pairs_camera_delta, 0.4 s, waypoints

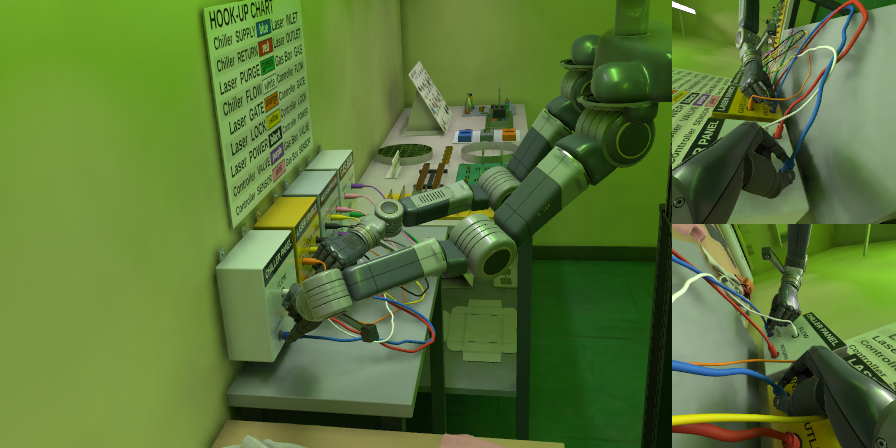R -36 137 1525, -64 77 7, -29 -16 -94, 3, tips 13 34 125, 17 57 126, 7 45 63, -10 43 56, -22 42 51. L -80 206 1343, -52 67 53, -25 47 -85, 2, tips 15 -35 124, 16 -59 126, 7 -45 63, -10 -43 56, -22 -42 51. Base. Camera 730, -8 -94 -34

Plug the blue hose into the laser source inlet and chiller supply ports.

R: position x=-17 y=-2 z=+11 rotation rx=+0.0 ry=+0.6 rz=+0.2 grip=-3 thumb thumb_x=+7 thumb_y=+39 thumb_z=-20 index index_x=+7 index_y=-35 index_z=-20 middle middle_x=+0 middle_y=+0 middle_z=+0 ring ring_x=+0 ring_y=-1 ring_z=+0 little little_x=+1 little_y=-1 little_z=+0 | L: position x=-13 y=+2 z=+2 rotation rx=-0.1 ry=-0.3 rz=+0.3 grip=-2 thumb thumb_x=+5 thumb_y=-36 thumb_z=-18 index index_x=+8 index_y=+36 index_z=-20 middle middle_x=+0 middle_y=+0 middle_z=+0 ring ring_x=+0 ring_y=+0 ring_z=+0 little little_x=+1 little_y=+1 little_z=+0 | base forward=+0 left=+0 turn_left=+0.0
